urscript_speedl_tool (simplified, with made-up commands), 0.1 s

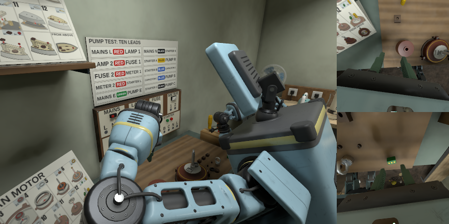R 374 583 974, 31 94 -17, 50 -1 86, 42. L -91 392 580, -14 97 21, 84 0 54, 45. Base. Camera 651, 0 33 94, 100 -1 0

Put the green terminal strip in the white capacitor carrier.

right: speedl(in_tool([0.012, -0.001, 0.029, 0.00, 0.00, 0.00]), a=5)
right: rq_move(158)
left: speedl(in_tool([0.000, 0.000, 0.000, 0.00, 0.00, 0.00]), a=5)
left: rq_move(150)
set_base([0.000, 0.000, 0.00])
